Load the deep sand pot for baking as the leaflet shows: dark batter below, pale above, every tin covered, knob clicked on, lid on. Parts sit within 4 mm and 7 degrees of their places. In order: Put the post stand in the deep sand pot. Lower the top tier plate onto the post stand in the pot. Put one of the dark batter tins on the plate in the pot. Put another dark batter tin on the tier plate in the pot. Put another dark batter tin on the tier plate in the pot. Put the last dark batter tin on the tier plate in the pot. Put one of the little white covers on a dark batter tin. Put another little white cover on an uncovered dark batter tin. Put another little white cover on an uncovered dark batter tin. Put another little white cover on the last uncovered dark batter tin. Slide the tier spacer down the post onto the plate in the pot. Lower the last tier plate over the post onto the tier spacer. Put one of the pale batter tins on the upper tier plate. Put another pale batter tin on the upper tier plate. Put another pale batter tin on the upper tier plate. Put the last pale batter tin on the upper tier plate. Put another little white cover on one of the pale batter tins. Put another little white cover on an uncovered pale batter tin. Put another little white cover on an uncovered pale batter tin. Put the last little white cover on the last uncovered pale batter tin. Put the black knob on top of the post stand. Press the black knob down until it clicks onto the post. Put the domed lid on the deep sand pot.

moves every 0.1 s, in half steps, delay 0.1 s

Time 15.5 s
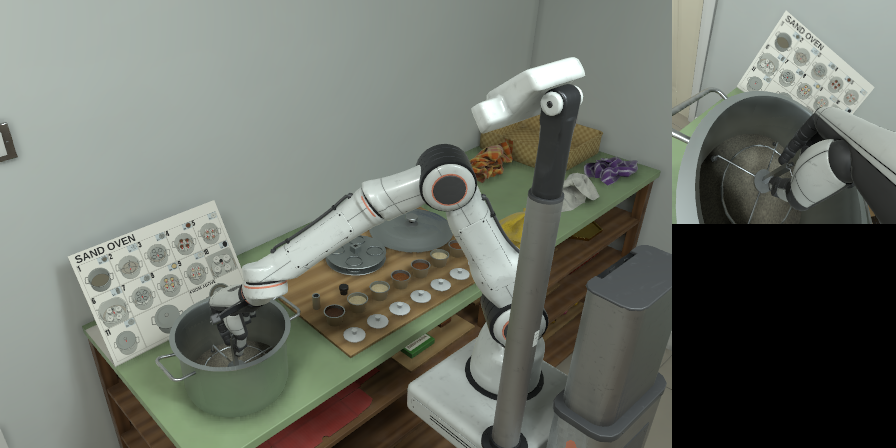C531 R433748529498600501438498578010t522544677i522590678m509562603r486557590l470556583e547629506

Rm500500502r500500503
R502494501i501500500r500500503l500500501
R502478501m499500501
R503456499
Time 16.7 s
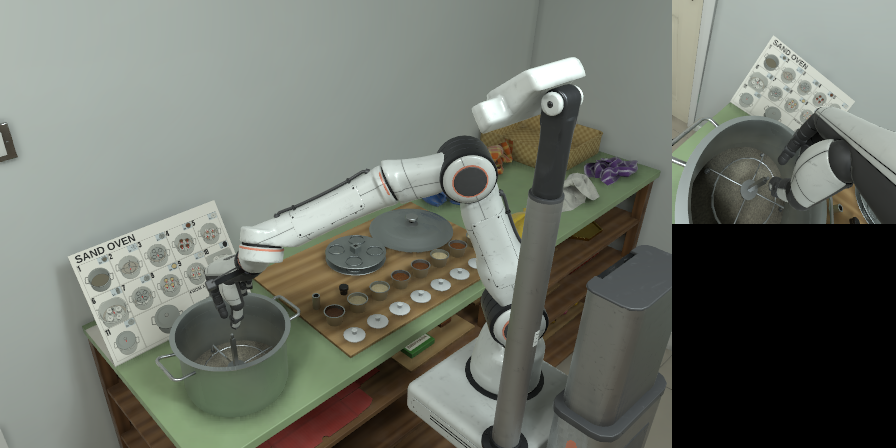C531 R433727529498600501438498578010t522544677i523589678m508562606r486557594l470556585e556625506

hold
R503498499t499494502i501509502m499500506
Rt499476504i502525504m498503527
Rt500457501i506542502m497532558
Rt501453497i506539499m501576561
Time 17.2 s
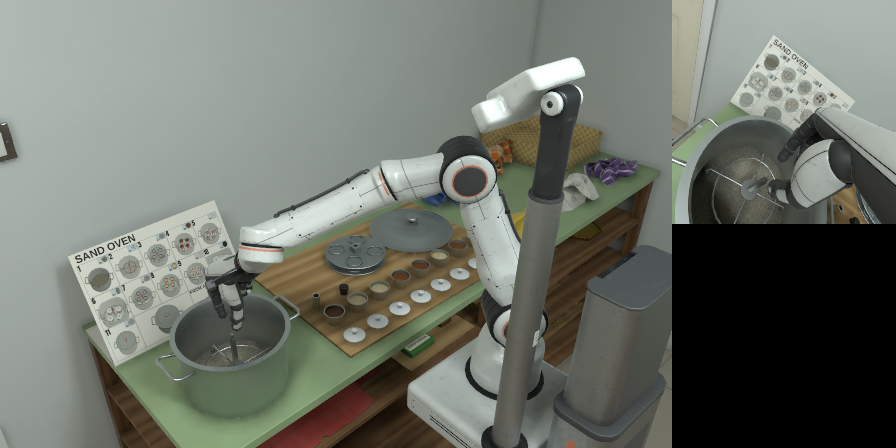C531 R433727529498600501437498578051t521519680i528616682m507567640r486557594l470556585e555625506

Rt501465495i507527496m501576539
Ri506517496m500551510
Rm501520500
hold
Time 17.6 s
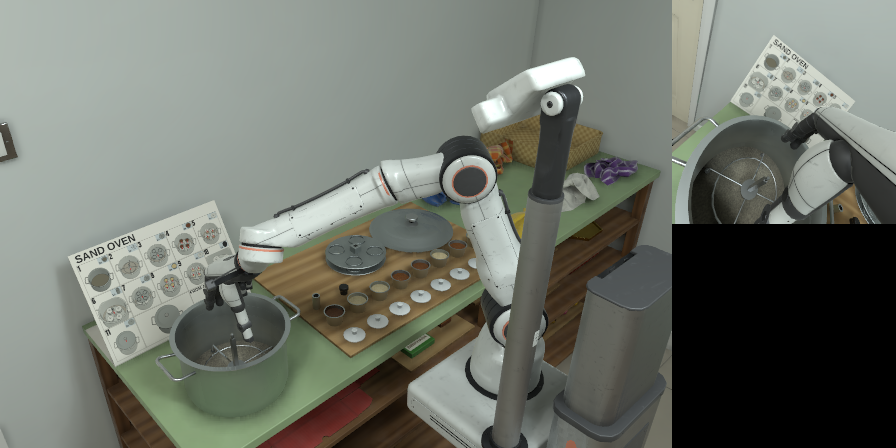C531 R433727529498600501437498578136t522485676i535643679m507644678r486557594l470556585e555625506

R502494501t500502501i500499500m501497500
R504474502t500508501i499492500m501489499
R507452508t500512501i499489500m501489500
R523452537t500513501m501488500
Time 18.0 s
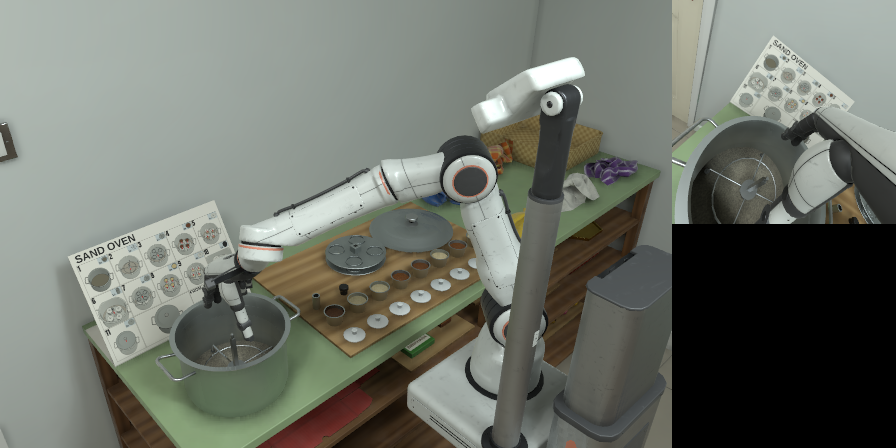C531 R433724530498600501437498578130t522489676i534639679m508640678r486557594l470556585e558625506

R543468568i499492499m501487500
R555486588i499489500m500488500
R556494591t500503498i500488500m500488500
R557500589t500509499i500488500m500488500
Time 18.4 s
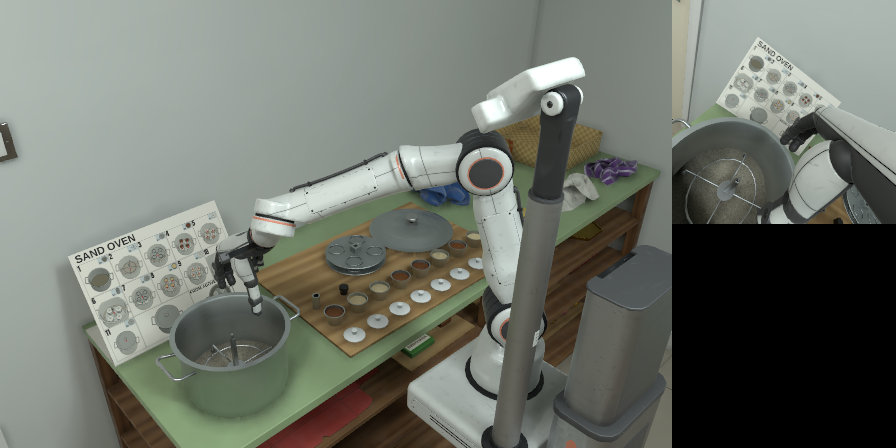C531 R442718544498600501437498578104t522500677i533626678m509625678r486557594l470556585e567622509

R558502592t500511500i500488500m500488500
R558506592t500512500i500488500m500488500
R556510591t500512500i500488500m500488500
R557516589t500511500i500488500m500488500
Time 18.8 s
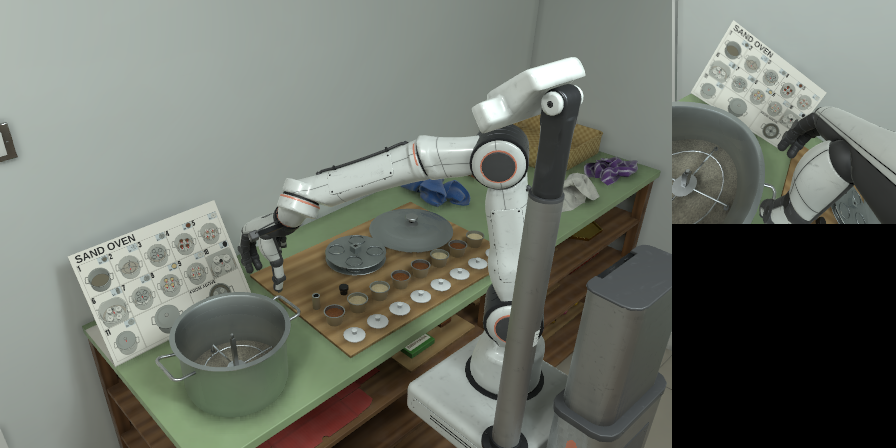C531 R455720567498600500437498578070t522516677i534609678m509607678r486557594l470556585e573621511

R555516588501500498500t500511500i500488500m500488500
R555520588t500510500i500495500m500495500
R555526588t500511500i500495500m500496500
R556528586t500511500i500497500
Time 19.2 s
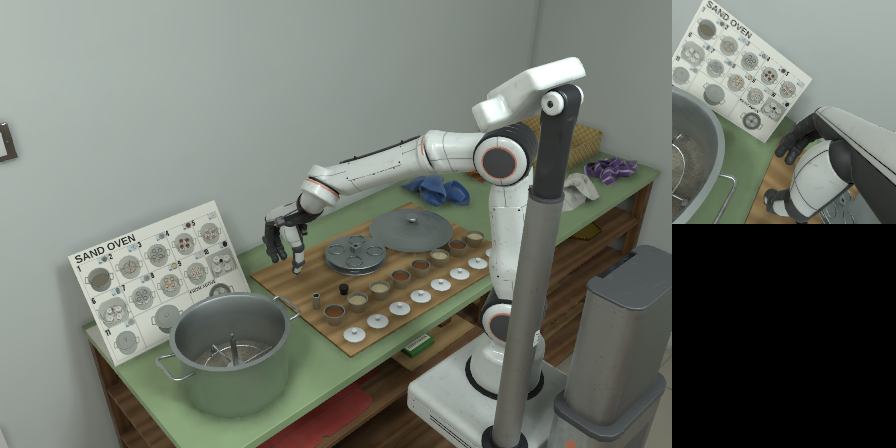C531 R467725586499600500437499577047t522529677i534598678m509597678r486557594l470556585e575621514

R554528585503502499500t500501500m500497500
R553530587t500504499i500496499m500497499r500500497l501500498
R554532585t499503500i500499500m501500500r500499500l501500500
R556532586t500504500i500499500m500499500r499500500
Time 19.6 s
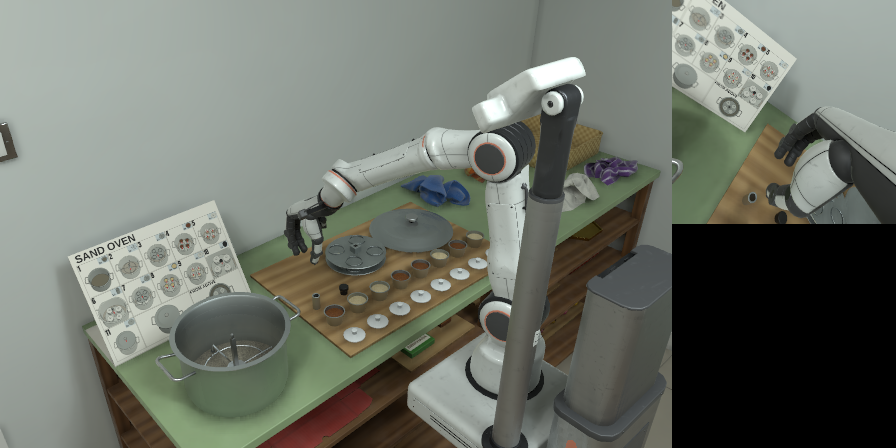C531 R476731602499600500437499578038t522535676i534594678m509594677r486557592l470556584e573622520

R554532585t500500501i500501500m500502500r500500502l500500501
R553532587t500501500i500501500m500501500
R553532587501500498500
R554532585
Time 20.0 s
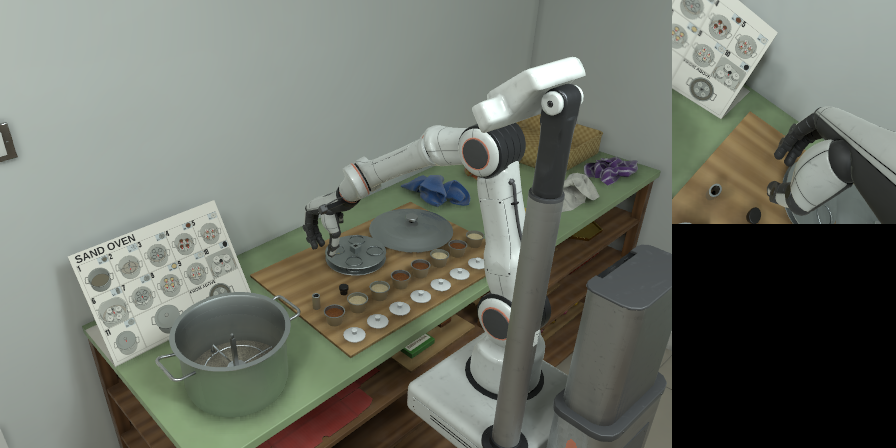C531 R488738621499600500437500578037t521537677i534595678m509595678r486557594l470556585e570624529

R553530584
R553532584
R554532585
R553532583
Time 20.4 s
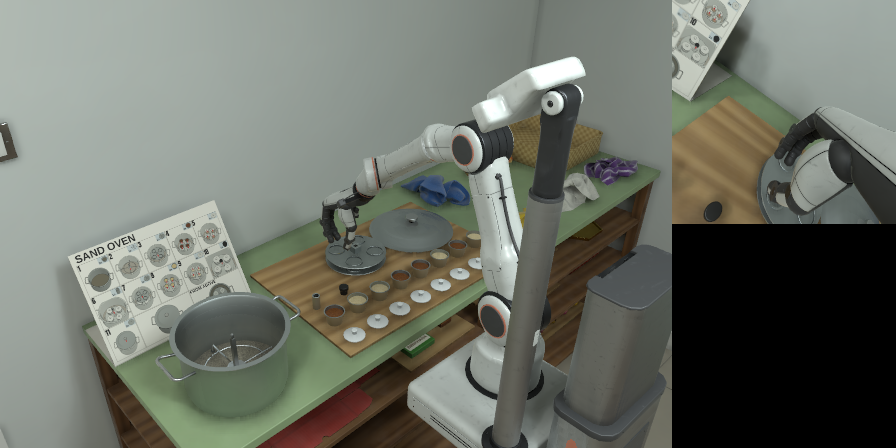C531 R501746642500600499437500577036t521538677i534595678m509595678r486557594l470556585e569629541

R549528578
R538522561
R527514544
R514506521
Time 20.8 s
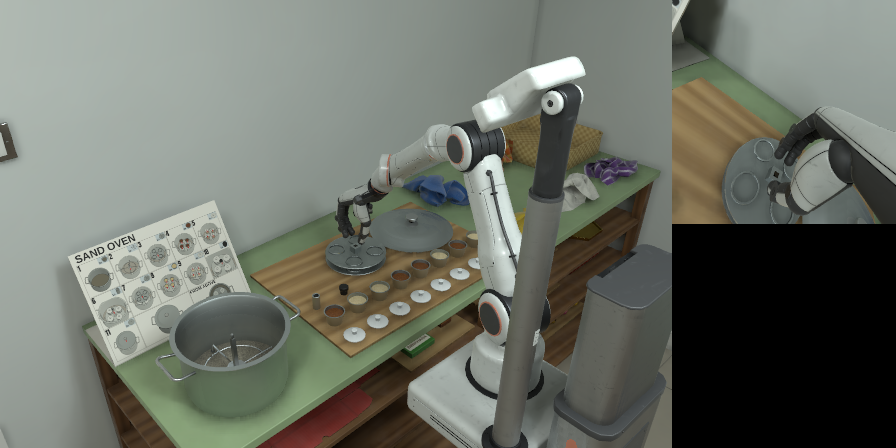C531 R509752656499600499437500578036t521538677i534595678m509595678r486557594l470556585e569634551

hold
hold
hold
hold
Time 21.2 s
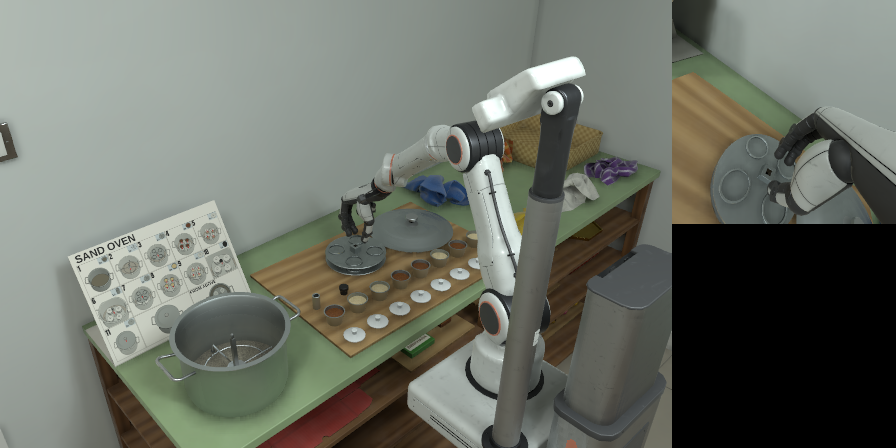C531 R510752657499600500437500578036t521538677i534595678m509595678r486557594l470556585e569634552

hold
hold
R499500497
hold
hold
